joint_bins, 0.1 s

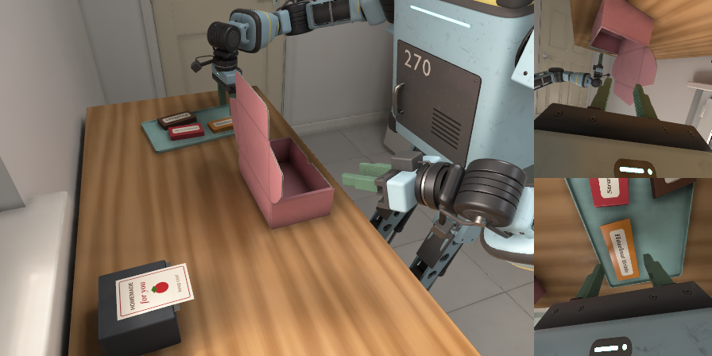R joints 68 58 -58 94 72 -92 22, 474 -390 931, 0 0 -100, 14 -99 0, 70. L joints 17 36 6 127 91 -72 141, 396 198 1058, 35 -86 -36, 93 37 2, 39. Torso joints 494. Base. Camera 727 626 1434, -28 -75 -60, -94 35 1

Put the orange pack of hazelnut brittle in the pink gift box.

124 127 127 125 125 133 127 161 128 128 128 128 128 128 128 90 128 128 128 128
